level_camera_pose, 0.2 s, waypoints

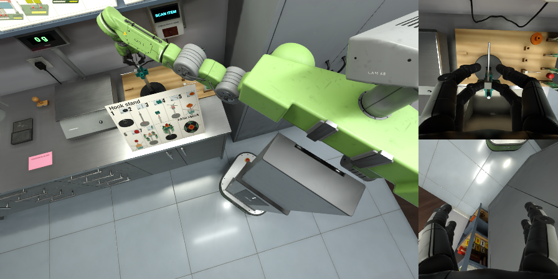R 829 890 513, 0 100 0, -81 0 58, 126, tips 18 -74 147, 18 74 147, -18 74 147, -18 -74 147. L -371 756 657, -6 98 21, 96 0 27, 25, tips 18 21 146, 18 -21 147, -18 -13 145, -18 12 145. Base. Camera 1032, -2 95 31, 100 2 0
R707722378500600500419500558126t500500500i500500500m500500500r500500500 L407689414494598521596500527025t500500500i500500500m500500500r500500500 B500500500

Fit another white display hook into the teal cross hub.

R707723378 L408689415493597521596501527026i500501499m500512496r500487494
